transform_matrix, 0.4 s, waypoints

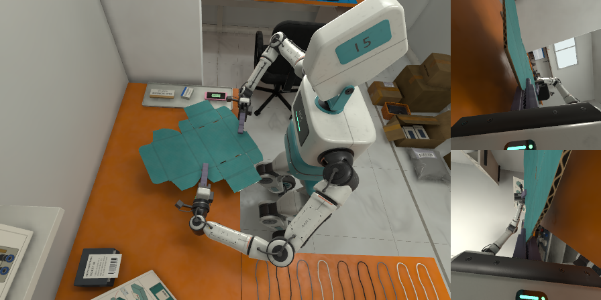R 343 -110 846, 13 99 -2, -3 -1 -100, 3. L 501 90 854, -4 -99 -10, -16 -9 98, 2. Base. Camera 461 603 1793, -4 -54 -84, -100 -1 5
right matrix: 0.991 -0.025 0.131 0.343 -0.131 -0.014 0.991 -0.110 -0.023 -1.000 -0.017 0.846; gripper: 0.003
left matrix: 0.986 -0.160 -0.040 0.501 -0.054 -0.090 -0.994 0.090 0.155 0.983 -0.097 0.854; gripper: 0.002
base: 0.000 0.000 0.000

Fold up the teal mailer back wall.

right matrix: 0.958 -0.219 0.185 0.345 -0.211 -0.105 0.972 -0.097 -0.193 -0.970 -0.147 0.843; gripper: 0.000
left matrix: 0.904 -0.425 -0.053 0.510 -0.153 -0.206 -0.966 0.090 0.400 0.881 -0.251 0.855; gripper: 0.000
